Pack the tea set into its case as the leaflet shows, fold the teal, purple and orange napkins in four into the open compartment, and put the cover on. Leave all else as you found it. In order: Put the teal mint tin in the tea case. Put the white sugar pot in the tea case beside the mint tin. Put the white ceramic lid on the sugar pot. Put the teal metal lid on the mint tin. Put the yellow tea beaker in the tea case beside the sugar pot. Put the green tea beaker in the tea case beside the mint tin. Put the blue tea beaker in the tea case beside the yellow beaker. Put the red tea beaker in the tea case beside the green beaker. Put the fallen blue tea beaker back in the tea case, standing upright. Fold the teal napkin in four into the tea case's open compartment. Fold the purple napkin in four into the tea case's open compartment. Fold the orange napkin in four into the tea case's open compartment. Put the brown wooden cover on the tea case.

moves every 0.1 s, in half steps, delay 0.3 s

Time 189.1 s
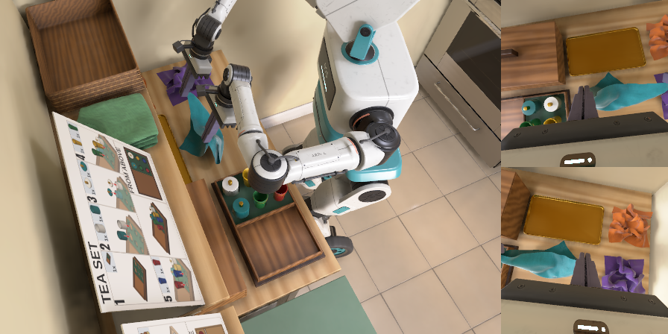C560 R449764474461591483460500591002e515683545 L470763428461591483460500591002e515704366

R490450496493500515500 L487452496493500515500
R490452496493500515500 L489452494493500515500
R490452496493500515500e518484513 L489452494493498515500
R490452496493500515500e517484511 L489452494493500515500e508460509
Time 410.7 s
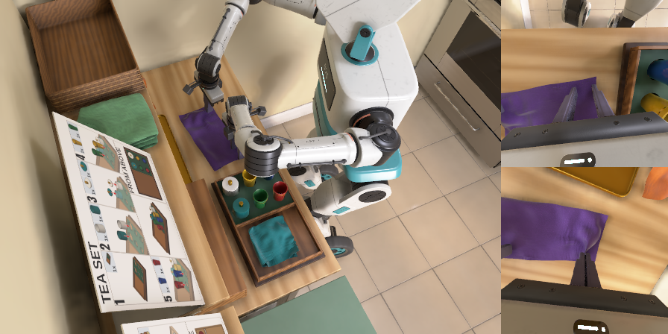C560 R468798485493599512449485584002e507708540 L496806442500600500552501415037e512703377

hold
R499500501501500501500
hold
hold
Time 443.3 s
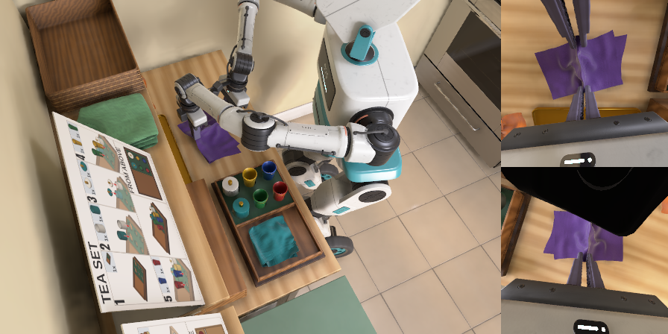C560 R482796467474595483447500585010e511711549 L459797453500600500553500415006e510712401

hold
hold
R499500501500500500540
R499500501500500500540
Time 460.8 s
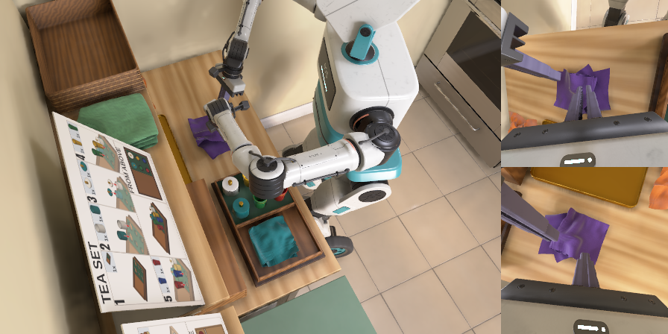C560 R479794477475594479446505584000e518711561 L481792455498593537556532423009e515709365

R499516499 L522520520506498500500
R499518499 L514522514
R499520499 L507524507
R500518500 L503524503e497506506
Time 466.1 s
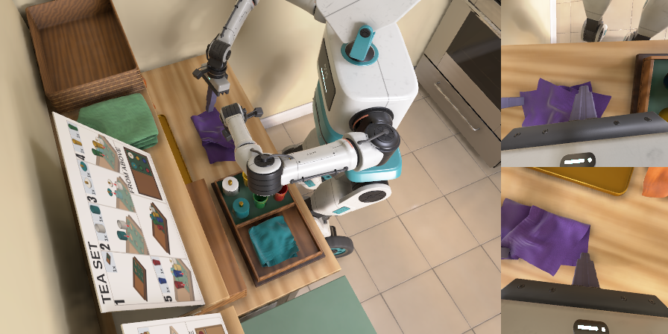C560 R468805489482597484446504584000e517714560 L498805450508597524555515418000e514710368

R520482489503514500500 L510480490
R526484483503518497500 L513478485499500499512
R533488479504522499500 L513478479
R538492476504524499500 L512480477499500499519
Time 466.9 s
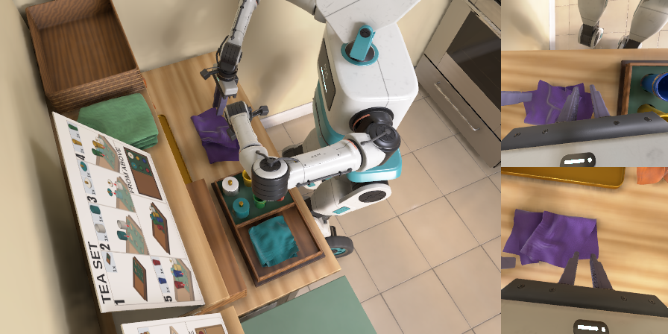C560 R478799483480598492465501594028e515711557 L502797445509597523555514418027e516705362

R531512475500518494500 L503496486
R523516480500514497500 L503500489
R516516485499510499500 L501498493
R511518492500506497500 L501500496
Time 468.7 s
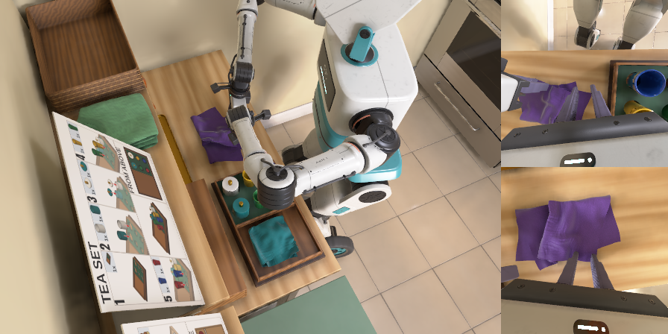C560 R489805474483599499489500599031e509714546 L504794439510597523555514418030e520704356

hold
hold
hold
R500504500
hold
R501506501
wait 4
R501506501500500500495
hold
R501506501501500499494
hold
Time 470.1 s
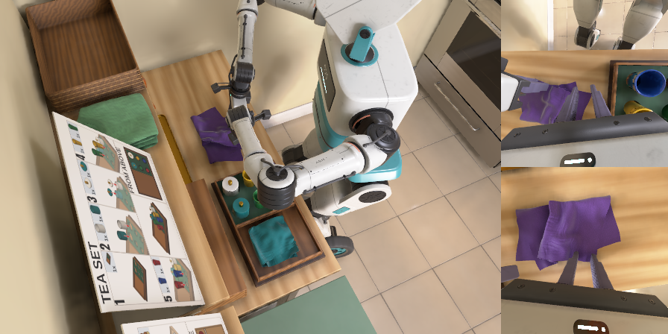C560 R489805474483598498489500599030e509714546 L504794439510597523555514418030e520704356

R499506501501502499495
hold
hold
hold
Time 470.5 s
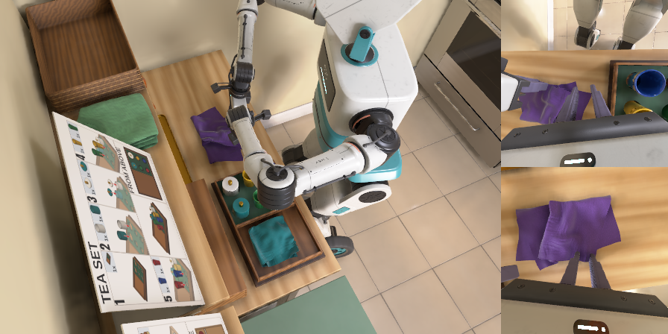C560 R489805474483599498489500599020e509715546 L504794439510597523555514418030e520704356

R501506501500500500495
hold
hold
hold
R501506501501500501495
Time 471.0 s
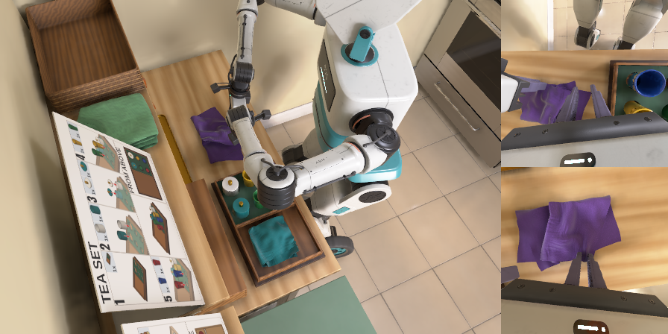C560 R489805474483599498489500599015e509715546 L504794439510597523555514418030e520704356

hold
R500506500501500499500
hold
R501506501500500500497
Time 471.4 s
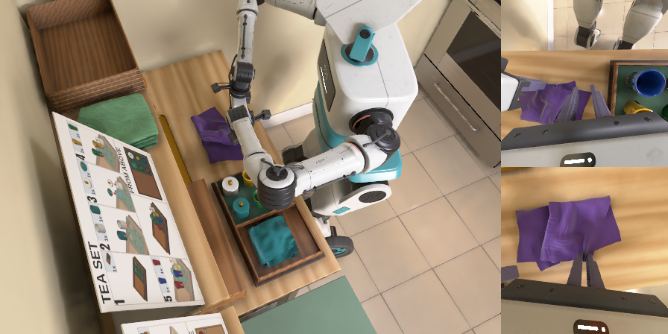C560 R489805474482598498489500599010e509715546 L504794439510597523555514418030e520704356

R501506501500500500500
hold
hold
R500506503500500500495
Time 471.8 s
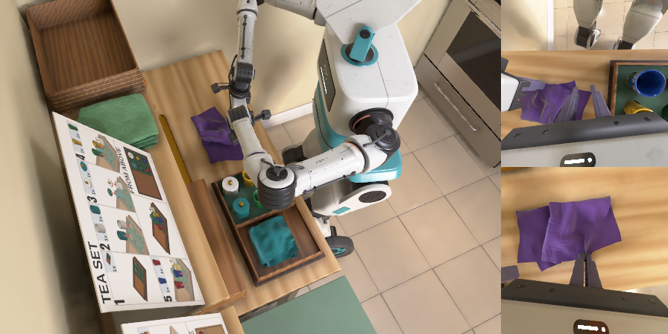C560 R489805474483598498489500599004e509715546 L504794439510597523555514418030e520704356

hold
hold
R501508501501500499500
hold
hold
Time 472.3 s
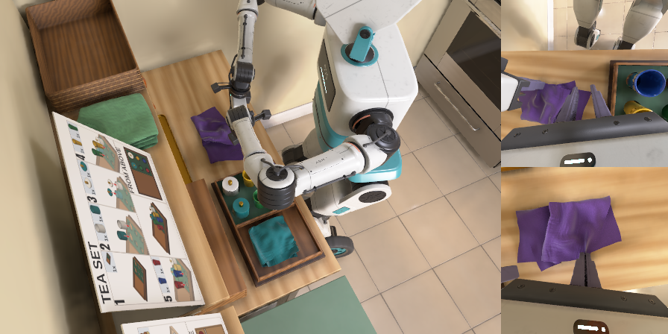C560 R489805474483598498489500599002e509715546 L504794439510597523555514418030e520704356

R501506501
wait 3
R500502500
R499502501
R499498501500498500500
R497492503
R494486503500498500500
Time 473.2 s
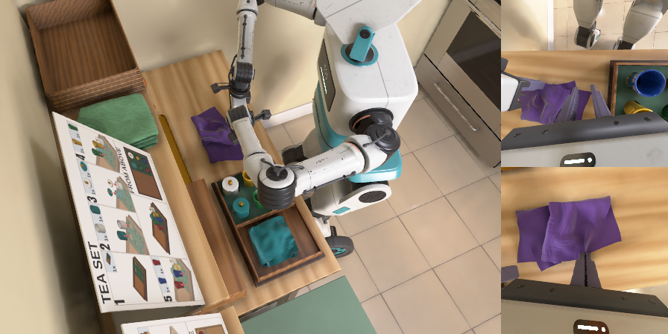C560 R489805474483599498489500599002e509715546 L504794439510597523555514418030e520704356

R493482504500496500500
R491480508500494500500
R487480513501492499500
R480480517500490497500
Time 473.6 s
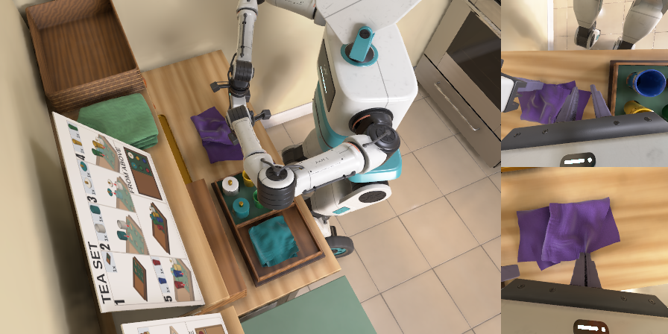C560 R488804475483599498488500599002e509714547 L504794439510597523555514418030e520704356

R477480522501486496500
R474482528501484496500
R473482529501484496500
R473484529501484496500
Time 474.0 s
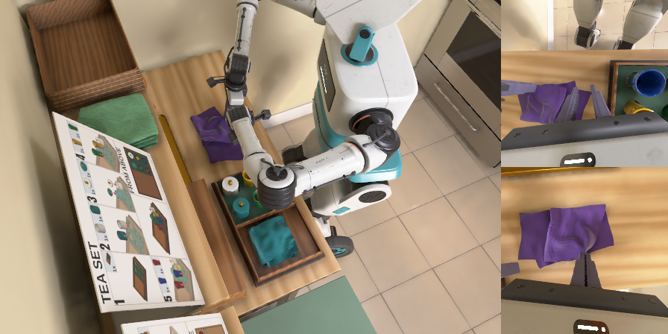C560 R485799477484599497482500598002e511711549 L504794439510597523555514418030e520704356

R473488529503486494500
R473494529503486494500
R473498529501486496500
R476502529500486497500
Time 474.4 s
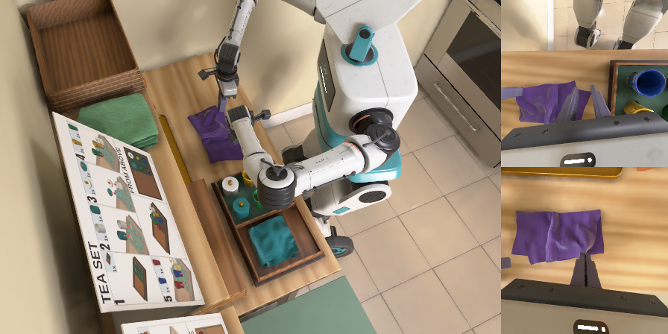C560 R480795483488599497470500595002e513710554 L504794439510597523555514418030e520704356

R477504528501488499500
R477506528503488497500e501496501
R476506527503488497500
R480506522501490499500
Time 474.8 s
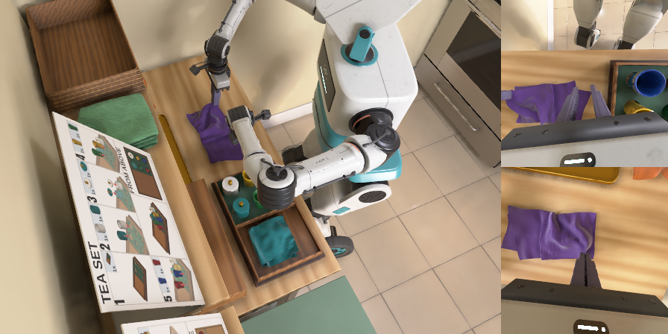C560 R474795490492600497460500592002e515710556 L504794439510597523555514418030e520704356

R484504518501492499500
R490502513
R493502507501498499500
hold
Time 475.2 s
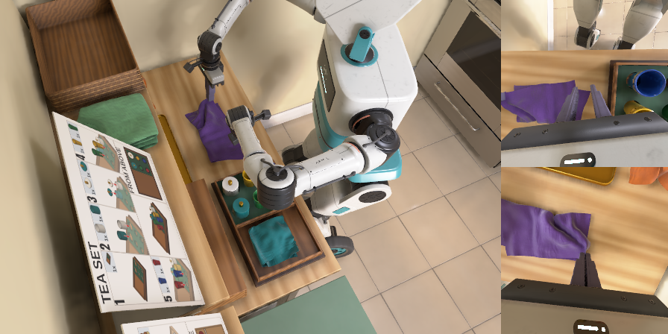C560 R469796495494600497452500588002e515710557 L504794439510597523555514418030e520704356

R499500501500498500500
hold
hold
L499500504497500500500
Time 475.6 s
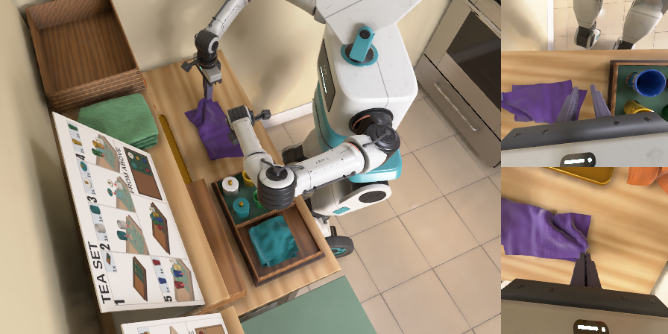C560 R467796497495600498450500587002e515711556 L504794439510597523555514418030e520704356

L497502508496500501500
L494502514494502503500
L491504520491502506500
L487506527487500507500
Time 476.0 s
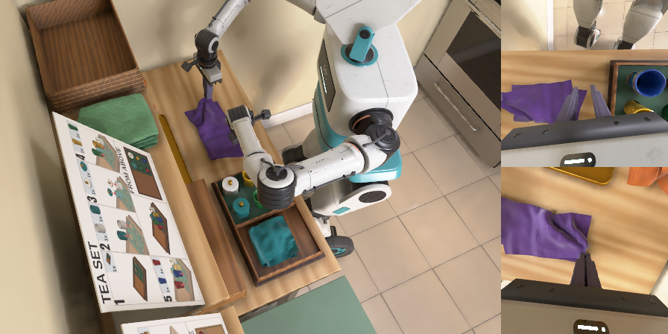C560 R467796497495600498450500586002e515711557 L504794439510597522555513418030e519704357

L484508532486500508500
L484508535484500510500
L484510535483500511500
L484512532483498511500
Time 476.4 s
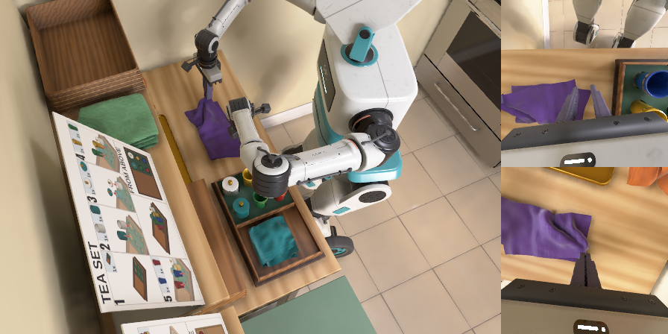C560 R467796497495600498450499586002e515711557 L502795443507599515554509417030e516702365

L486514531484494513500
L486516525486494514500
L488518523487494513500
L491518517491494508500
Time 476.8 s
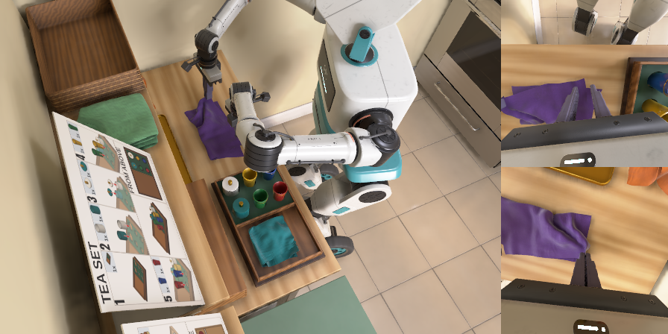C560 R467796498495600498450499586002e515711557 L499797451499600503554503416030e512701381

L494518511494496506500
L497516506497498506500
L500514503
L501510501500500500500
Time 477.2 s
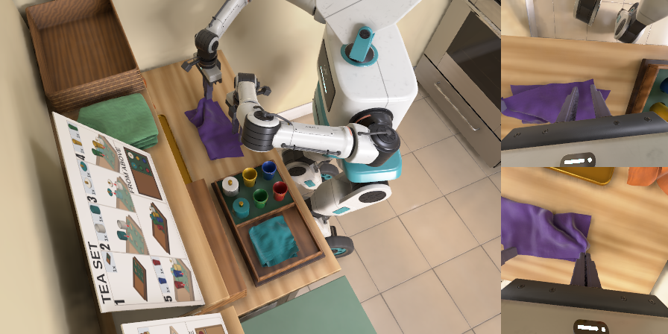C560 R467796498495600498450499586002e515711557 L496801456491599493558500419030e511701394

hold
L500502500
hold
hold
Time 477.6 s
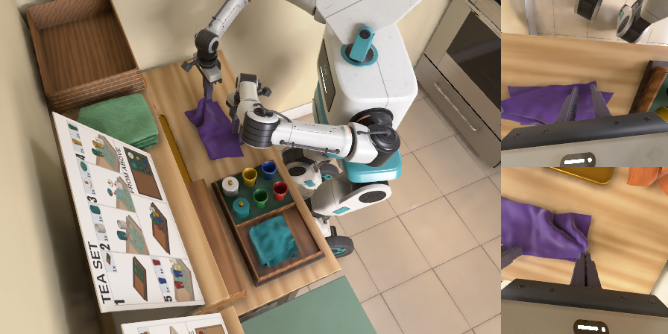C560 R467796498495600498450500586002e515711557 L496804457489599492559500419030e511702396

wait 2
L500502500
L500504500
L500506500
L500506500
L500504500
L500504500
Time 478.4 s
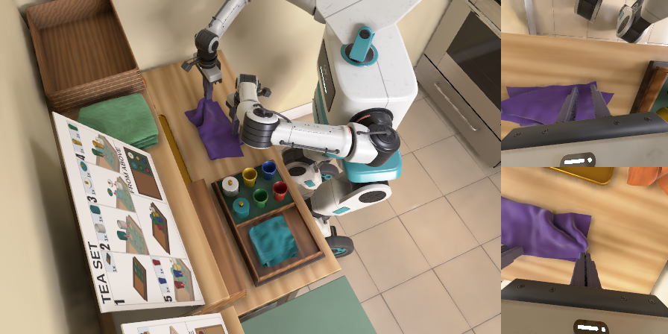C560 R467796498495600498450500586002e515711557 L496805457489599492559500419030e511703396

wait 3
L499504501500500500495
hold
L499504504499500499490
L497504506
L497504506500500500490
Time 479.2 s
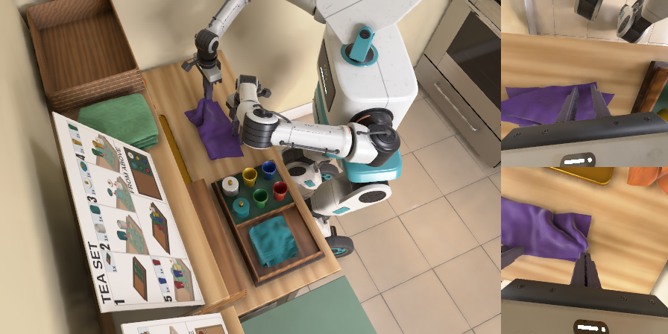C560 R467796498495600498450499586002e515711557 L496805457489599492559500419030e511703396

L499504504500500500495
L497504506500500500490
hold
L499504504500500500497
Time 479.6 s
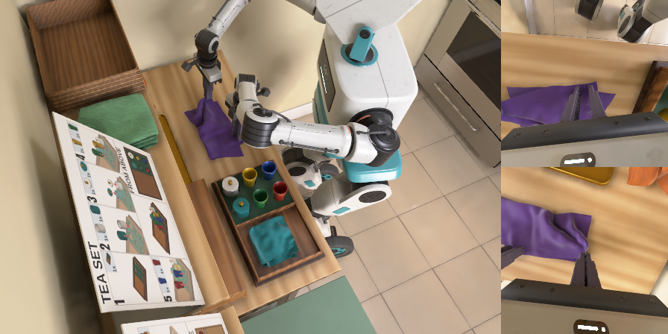C560 R467796498495600498450500586002e515711557 L495805458489599492559500419020e511704397

L497504506
L497504506499500499495
hold
L499504501
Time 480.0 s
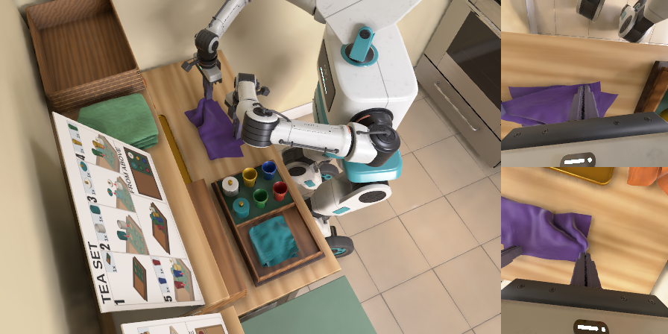C560 R467796497495600498450500586002e515711557 L494805459489599492559500419003e511704398

hold
L499506501
hold
hold
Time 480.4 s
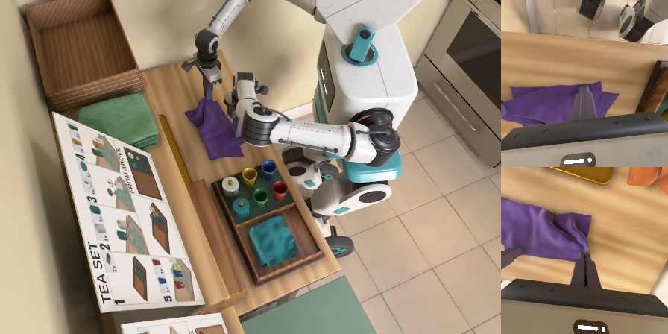C560 R467796498495600498450499586002e515711557 L494805460489599492559500419000e511704399

hold
L501504499
R500500500 L501502499500502500500
L500496500
R500498500500498500500 L500490500501504499500
R500496500 L500484500501504499500
R500496500499498501500 L499480499501504499500
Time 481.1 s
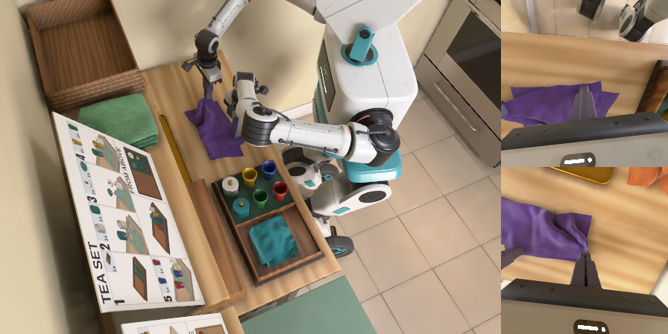C560 R467796498495600498450500586002e515711557 L494805460489599492559500419000e511704399

R500494500 L499476499501506499500
R500492500499496501500 L499476499501506499500
R500488497 L499474496503504497500
R499484496 L496470493503504497500
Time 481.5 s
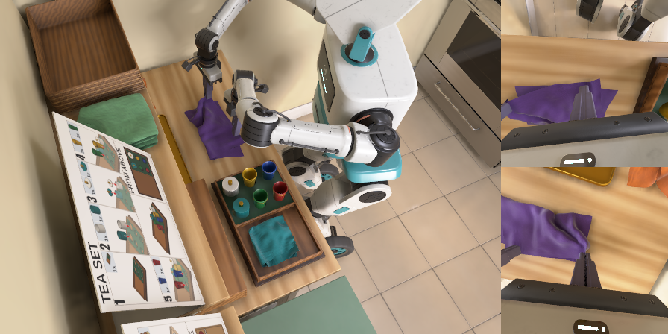C560 R468796498495600497449500586002e515710557 L494802460490599493556500417000e511703397

R497476494 L492466489501504496500
R496472493499502499500 L490464487501504496500
R496468490 L490462487
R496466490500502500500 L492460486501502496500
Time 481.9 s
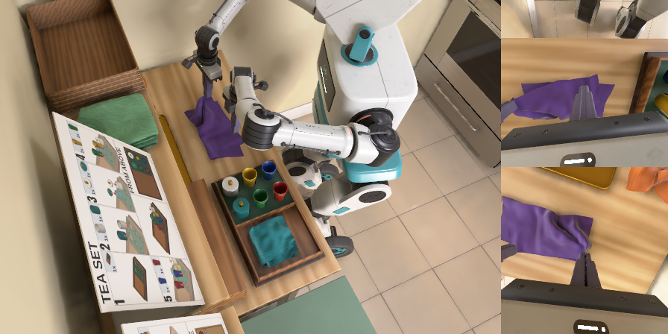C560 R467792497494600497447500585002e516710558 L493795459491600495553501415000e511700394

R496464490501504501500 L490458484501504496500
R494464491 L490458487503504497500
R497462491500502500500 L493460487503502497500
R503462492499502499500e501476496 L496458487501502496500
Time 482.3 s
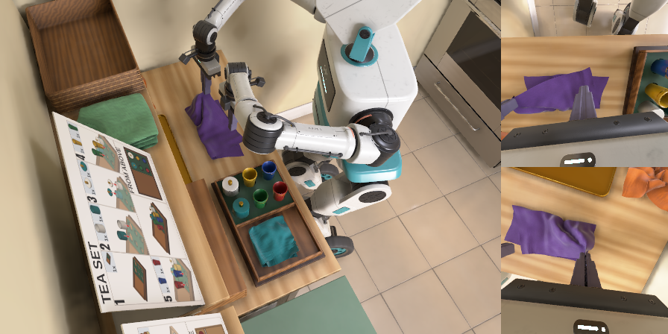C560 R466785495495600496449500586002e515707557 L491787456494600497551500414000e512696389

R507458493500504500500 L502456487
R511456494500504500500 L506454489500502500500
R514454494 L509454492500504500500
R514454494500504500500 L510454493500504500500
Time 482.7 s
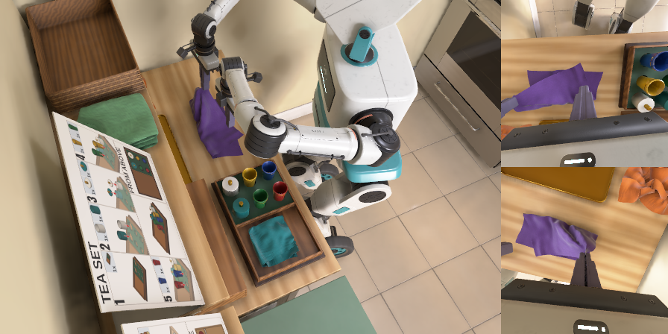C560 R466778493494600496450500587002e515703555 L490779453496600498549500413000e513693384

R516456493 L509454492500504500500
R516454496500504500500 L511456492499504499500
R517456497 L514456494499504499500
R521458499500502497500 L516458496
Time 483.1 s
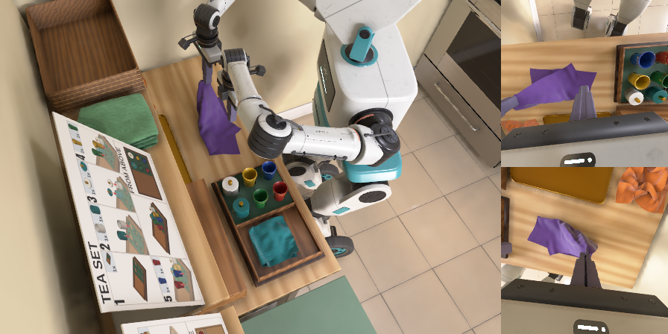C560 R469767492494600497453500588002e516699556 L491767451496600499547501412000e515688381

R523460500500504497500 L517460497500502500500
R524462502 L520462500500502500500
R527464504501502499500e513478507 L523464503500504500500
R527464504501502499500e513478507 L523464503
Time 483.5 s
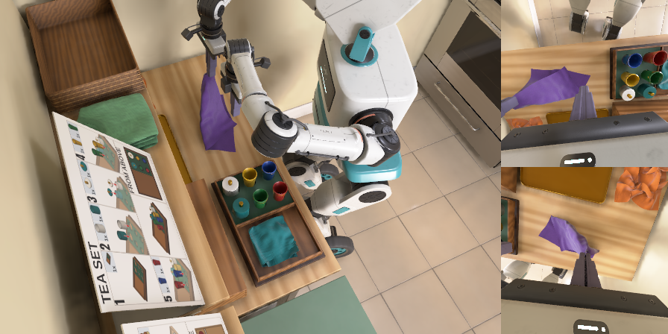C560 R473757491494600497455501589002e518695556 L494758449496600499545500411000e518683379

R527464504e513482507 L524464502500502500500
R527466504500502500500 L523466503500502500500
R527466504501504499500 L523466503499504499500
R527466504 L523466503
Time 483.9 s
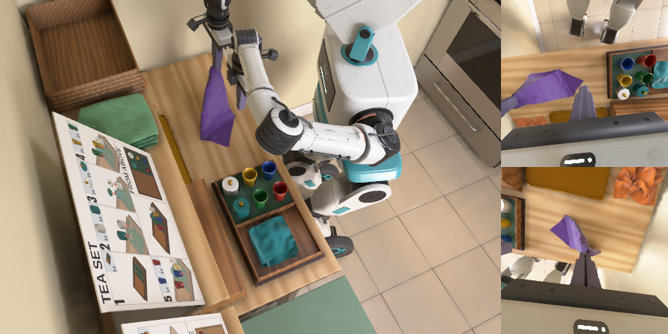C560 R479749492495600497457500590002e521691558 L499750450496600499543501410000e520679378

R523470503500502497500 L520472503500502500500
R517478503 L516478502
R511484503500502500500 L510484502
R507490501 L506490500
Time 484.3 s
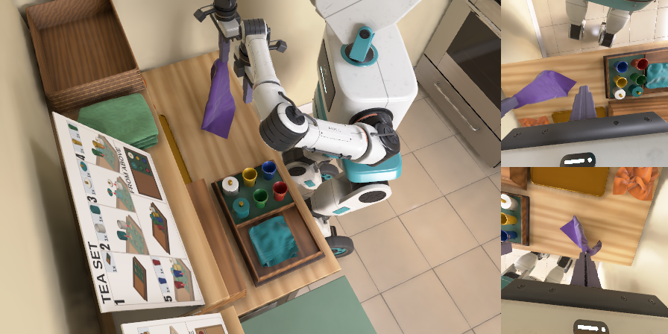C560 R485742493495600498459500591002e523687559 L504742451496600498541500409000e522675378

hold
hold
hold
R500500500
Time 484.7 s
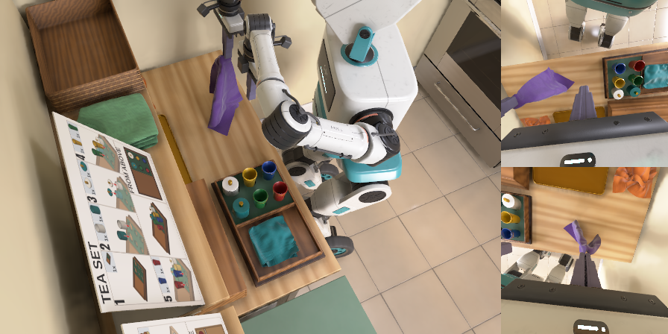C560 R487739493495600498460500592002e524686560 L506739451496600499541500409000e523673378

hold
hold
hold
hold
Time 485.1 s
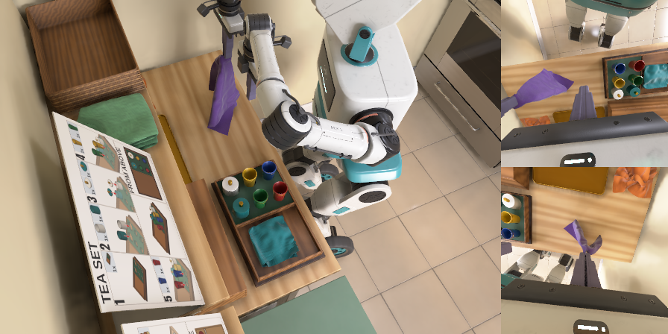C560 R487739493495600498460500591002e524686560 L506739451496600498541500409000e523673378

hold
hold
hold
R501500496 L501500496500502500510
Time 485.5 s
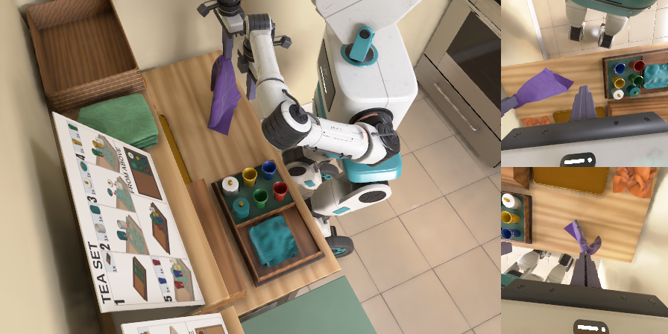C560 R487739493495600498460500591002e524686560 L506739451496600498541500409000e523673378

R502500490 L503500492501502499511
R502500479 L507500482
R500500469 L510500473500500500517
R502500459 L514500463e514492466
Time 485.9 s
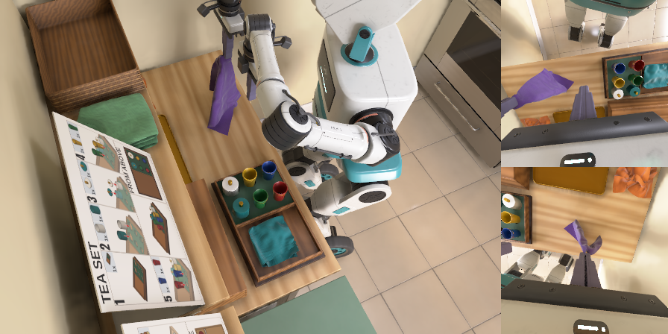C560 R487739493495600498460500591002e524686560 L506739450496600499540500408000e523673378

R503500452499500501500 L519500456500500500505
R505500448 L520500452
R503502446e483486460 L519502451499500499506
R502502445e483486457 L519502451
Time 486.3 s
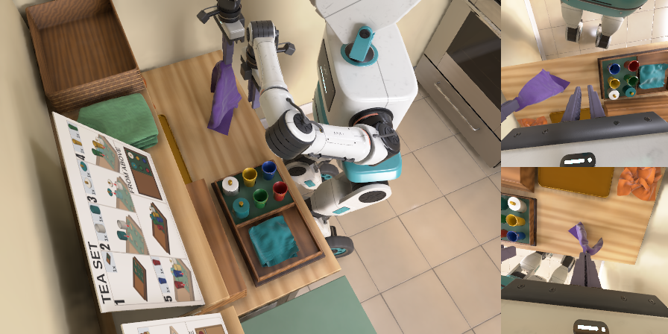C560 R488739486495600498460500591002e521685555 L509739444496600499540501408023e525673372

R503500446499500501500e483488457 L520500449
R503500446e485490459 L519500451
R503502449 L517502452
R500508458 L513506459
